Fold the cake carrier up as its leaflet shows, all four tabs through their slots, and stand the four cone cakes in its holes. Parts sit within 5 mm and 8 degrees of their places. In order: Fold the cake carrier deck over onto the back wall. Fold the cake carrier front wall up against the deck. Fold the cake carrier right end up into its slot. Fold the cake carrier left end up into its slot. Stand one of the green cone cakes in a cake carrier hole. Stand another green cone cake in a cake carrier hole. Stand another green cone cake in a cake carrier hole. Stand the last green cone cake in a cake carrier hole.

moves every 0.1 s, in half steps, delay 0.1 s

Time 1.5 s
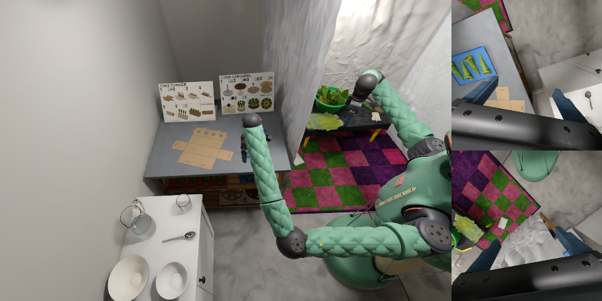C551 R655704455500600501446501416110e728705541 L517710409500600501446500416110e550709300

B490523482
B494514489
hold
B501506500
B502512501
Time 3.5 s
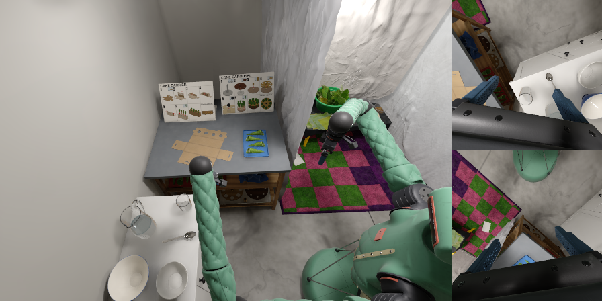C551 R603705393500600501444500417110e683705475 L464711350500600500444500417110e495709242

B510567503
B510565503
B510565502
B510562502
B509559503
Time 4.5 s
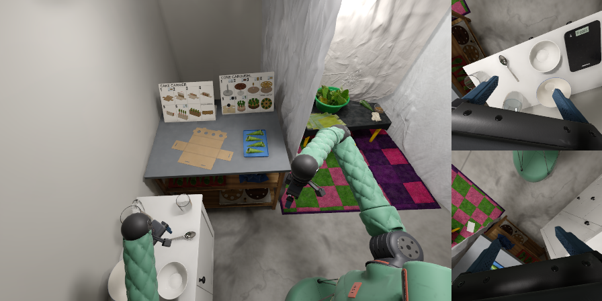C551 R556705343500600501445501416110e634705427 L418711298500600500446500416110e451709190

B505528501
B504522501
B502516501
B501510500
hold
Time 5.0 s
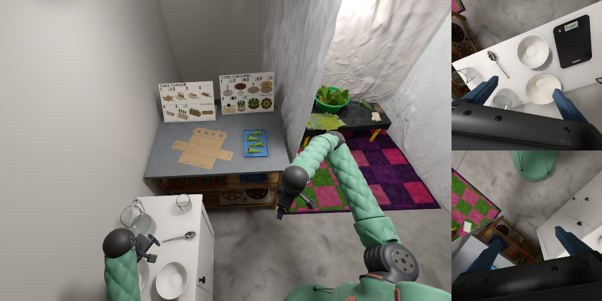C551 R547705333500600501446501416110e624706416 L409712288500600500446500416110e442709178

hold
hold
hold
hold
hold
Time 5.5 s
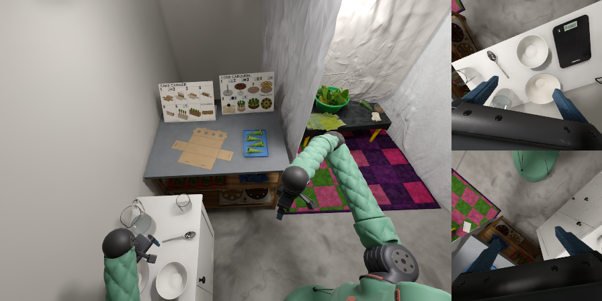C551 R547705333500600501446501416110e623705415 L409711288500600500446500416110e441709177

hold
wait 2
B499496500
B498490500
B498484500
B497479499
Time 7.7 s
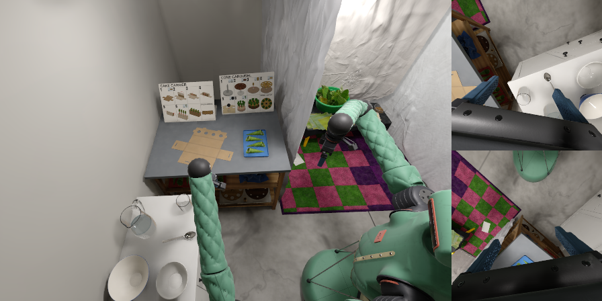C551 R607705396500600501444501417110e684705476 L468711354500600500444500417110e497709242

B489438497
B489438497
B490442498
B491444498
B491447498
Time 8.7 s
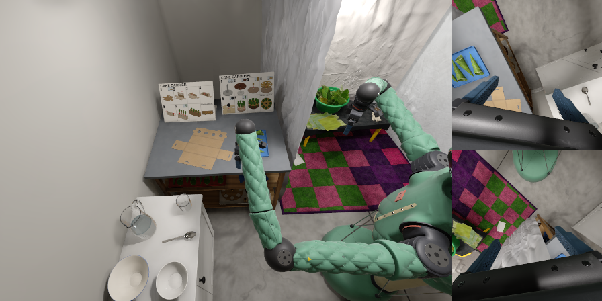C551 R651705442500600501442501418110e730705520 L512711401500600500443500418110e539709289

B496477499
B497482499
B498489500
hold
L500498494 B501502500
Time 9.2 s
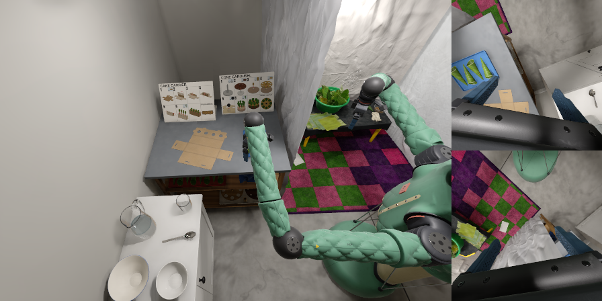C551 R660705450500600501442500418110e739705528 L520711410500600500443500418110e547709298

B502508500
B502515501
B503522501
B504528501
B505533501
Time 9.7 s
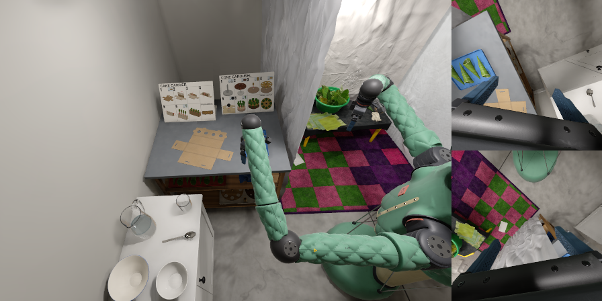C551 R655705446500600501442501418110e734705524 L516711405500600500443500418110e543709293

B507539501
B507545502
B507550502
B508554502
B509559502
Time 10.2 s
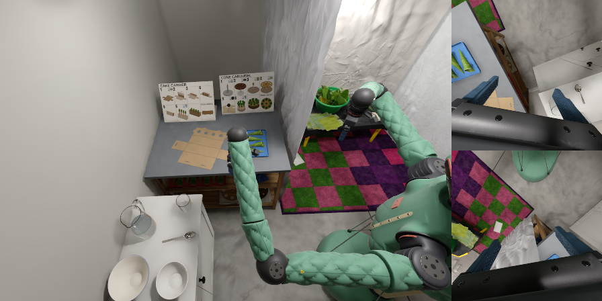C551 R639705429500600501443501418110e717705507 L499712388500600500443500418110e527709276

B510562502
B510564502
B510567503
B511569503
B511568502
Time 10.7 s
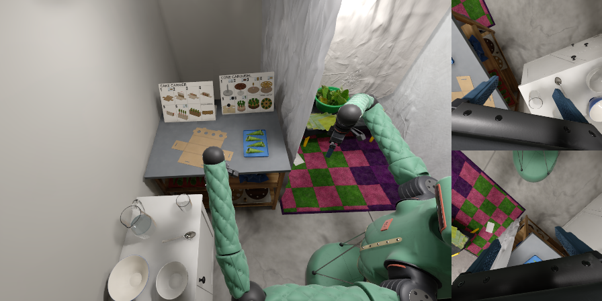C551 R614705403500600501443501418110e692706482 L475711361500600500444500417110e504709249

B511570502
B510568502
B510567502
B510564503
B510562503
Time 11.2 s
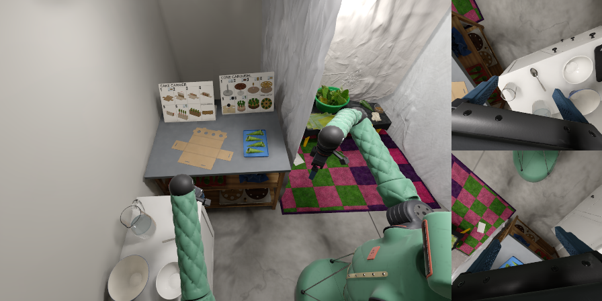C551 R587705374500600501444501417110e665705455 L448712331500600500444500417110e478709220

B509558502
B509557501
B508551501
B507547502
B506541502
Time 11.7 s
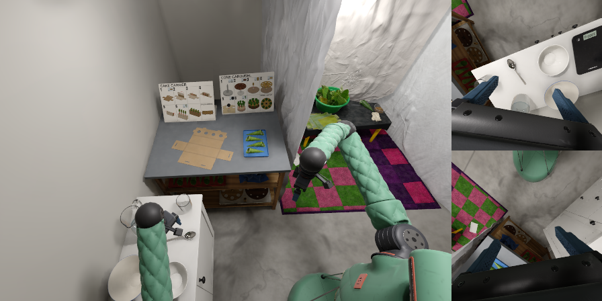C551 R565705350500600501445501417110e642705431 L426712306500600500445500417110e457709196

B506536501
B505529501
B503523501
B502516500
B502510500
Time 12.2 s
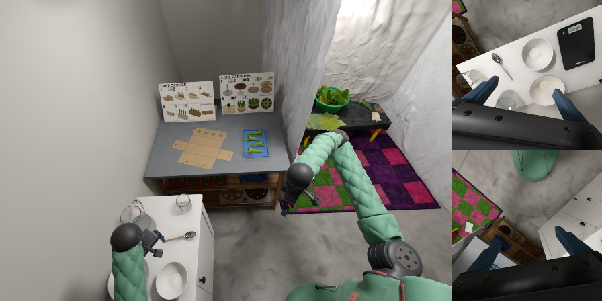C551 R551705336500600501445501416110e629706417 L413712291500600500445500416110e445709181

hold
hold
hold
hold
hold
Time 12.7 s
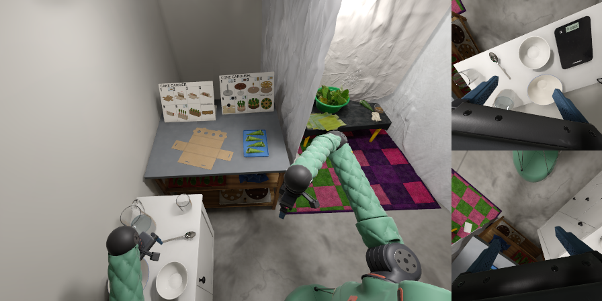C551 R550705335500600501445501416110e626705415 L412711290500600500445500416110e443709179

hold
Le502488504
Le507460493
Le510446490
Le511446491
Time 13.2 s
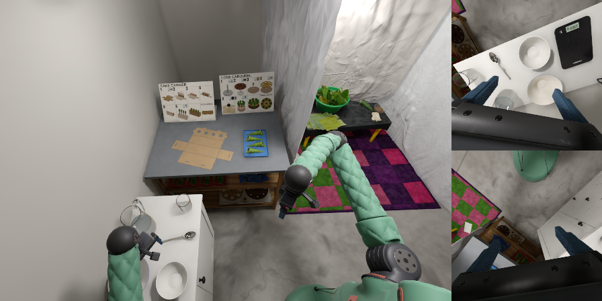C551 R550705335500600501445501416110e626705416 L412712290500600500445500416110e443705177

Le513444495
Le514444497
Le516444501
Le517444502
Le517448505
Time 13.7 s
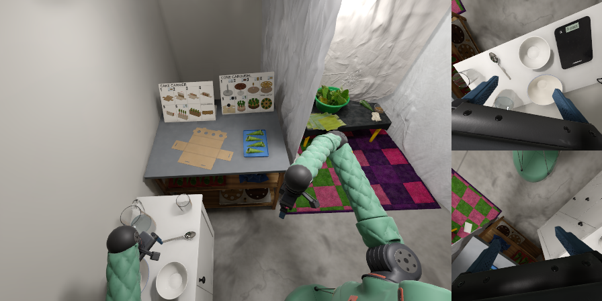C551 R550705335500600501445501416110e627705416 L412712290500600500445500416110e448688172

Le517448508
Le520448511
Le522448515
Le522448518
Le522448521
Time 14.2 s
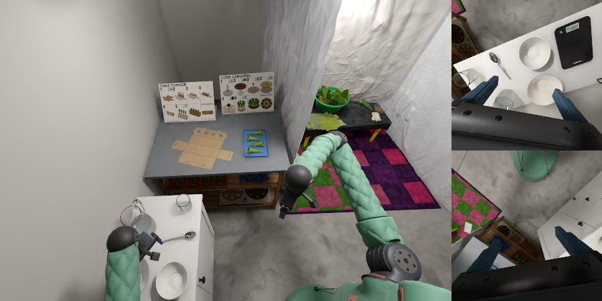C551 R550705335500600501445501416110e627706416 L412712290500600500445500416110e454672171

Le525446523
L503498497e526448525
Le528450529
Le528452532
Le529452536
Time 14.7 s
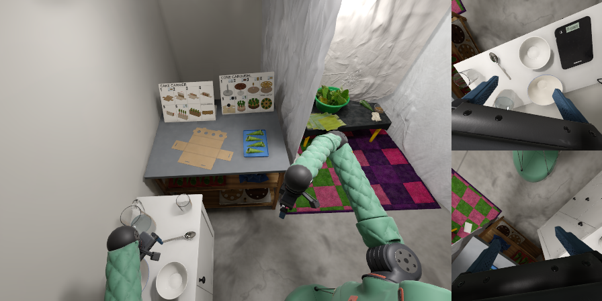C551 R550705335500600501445501416110e627706416 L412712290500600500445500416110e463655173

Le528456537
Le517474532
hold
hold
R480502484502496504460e486492498 L525500515500526500460e471540511
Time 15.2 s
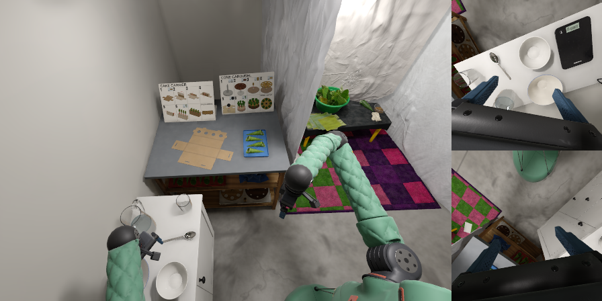C551 R550705335500600501445501416110e627705416 L412711290500600500445500416110e470644176

R459506470502494510460e477476492 L549502535500552500460e452568510
R451506465503492511460e474468490 L558504541500560500460e460556520
R452506466503492511460e476466488 L558502541500560500465e478530532
R455506466502492513460e476466488 L562500542500560500500e487518537
R457506467502492513460e476470488 L561502543501558499500e487516540
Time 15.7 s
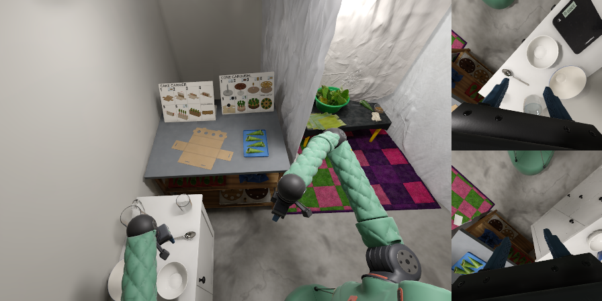C551 R538707328492600503450499413056e622698413 L425713300500600500413500451070e464653178

R454506468502492513460e464482488 L561502543501560499500e489516544
R452506466503492511473e454498490 L558504541500560500500e489520544
R449506466503490511500e450504489 L558504543500560500500e489520547
R451506468503490511500 L558502543501560499500e489518547
R452506466505492513500 L559502542501560499500e490518548
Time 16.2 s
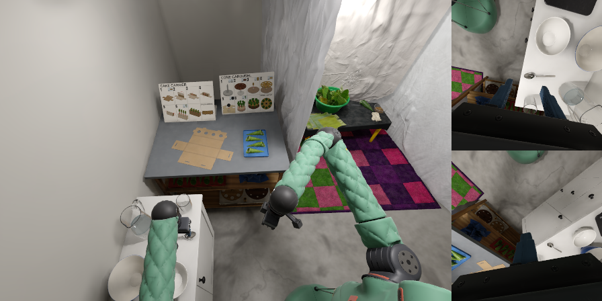C551 R525710320482598504458496409000e612692410 L441714312500600500400500507056e462655185

R455506466505494513500 L561502540500560500500e492520550
R454506465503492511500 L562502542500560500500e492522553
R452506466503492511500 L559502542500560500500e492522553
R454508468505492513500 L558502541500560500500e493520554
R454506468505492513500 L558502541501560499500e493522554
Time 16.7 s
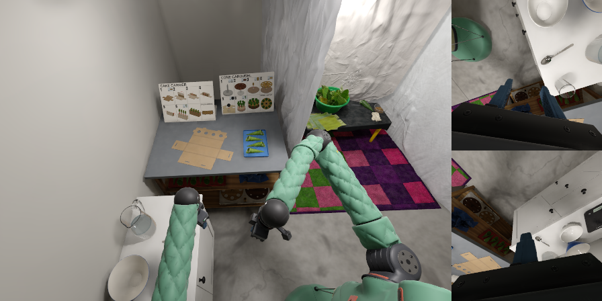C551 R511712311471596507465496406000e600691406 L458715324500600500420500560056e461658196

R454506468503492511500 L559502542501558499500e495524555
R454506468503492511500 L558502541500558500500e496524557
R454506468506492511500 L557504542500558500500e498526558
R455504466506492511500 L558502543501558499500e500524558
R454504465506492511500 L558500541501558499500e500526558
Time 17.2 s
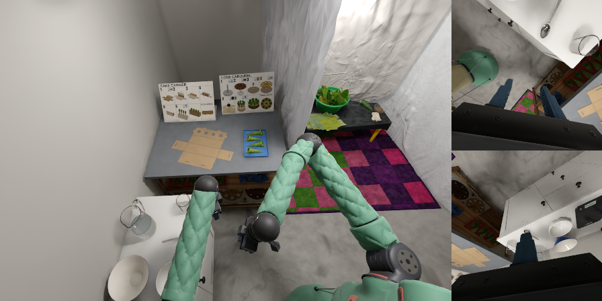C551 R498715303461592508473497404000e587691401 L474717336500600499466501594056e462662209

R452506466506494511500 L561502540500560500500e502526559
R454508468506494511500 L558502541501560501500e503526561
R458506469505492510500 L556502539503556500500e505526556
R474502478502494507500 L536502523501534499500
L513498507500512500500
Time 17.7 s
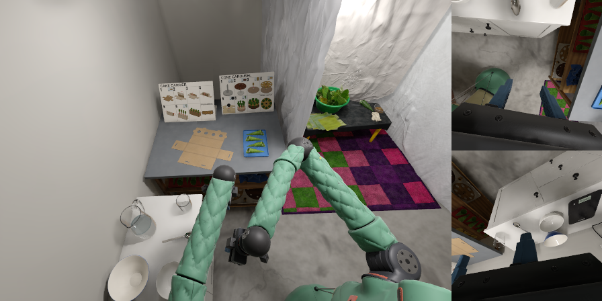C551 R485717295452587510480500402000e576691395 L489718347500600500519500598056e463666222

hold
hold
hold
hold
R498496496 L500496494
R500494494 L498494493
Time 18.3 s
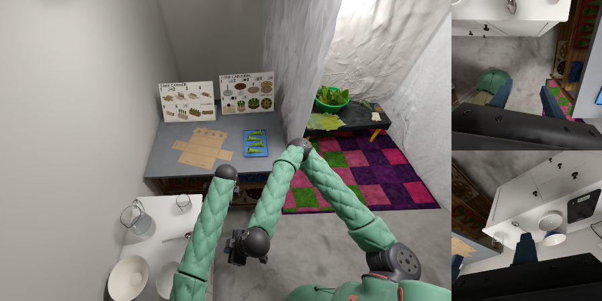C551 R485717295452587510480500402000e576691394 L489718347500600500521500598056e464666224

hold
L501496496
hold
hold
hold
B501500500
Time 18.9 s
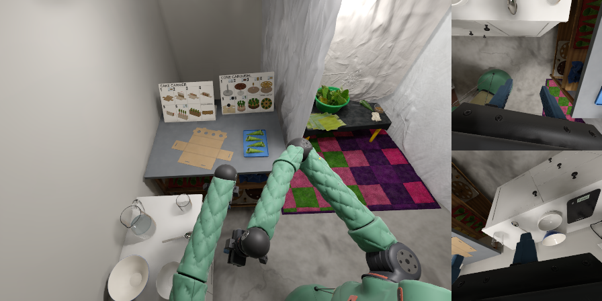C551 R485717295452587510480500402000e575691394 L489718347500600500521500598056e464666223

B503499500
B506497500
B507496499
B509495499
B511494499
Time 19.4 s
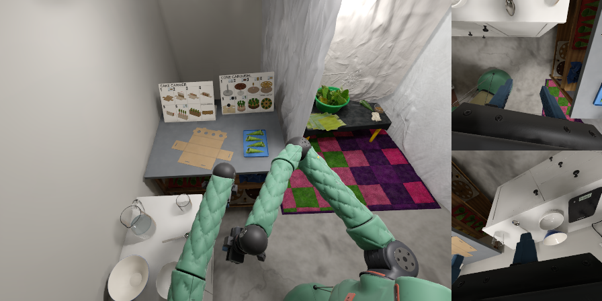C551 R483717298452587510480500402000e574691396 L488718350500600500521500598056e462666225

B512493498
B514493498
B516492498
B518490498
B520489498
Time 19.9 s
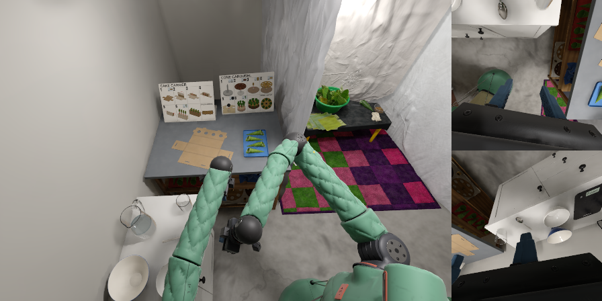C551 R480717306452587510479500402000e572691404 L484718358500600500521500598056e459666234

R501498499 B520489498
B522489497
B523488497
B525486497
B526486497
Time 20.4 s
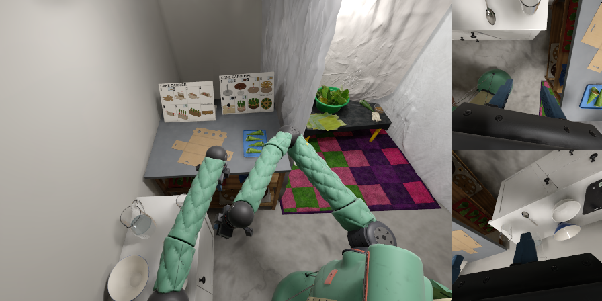C551 R474717319452587510478500402000e567691416 L479718371500600500522500597056e452666247

B527486497
B528485497
B530484497
B530484497
B530484496
